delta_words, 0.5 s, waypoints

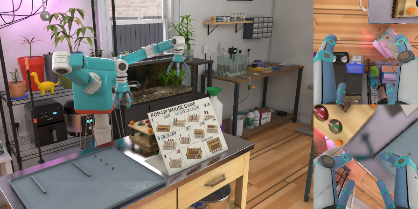R -189 473 1543, 2 100 -1, -75 1 -66, 69, tips 0 -41 123, 41 0 123, 0 41 123, -41 0 123. L 141 398 2045, 0 100 0, -10 0 -99, 126, tips 0 73 123, 73 0 123, 0 -73 123, -73 0 123. Base. Camera 1625, -1 29 96, 100 2 0

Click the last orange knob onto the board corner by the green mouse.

done
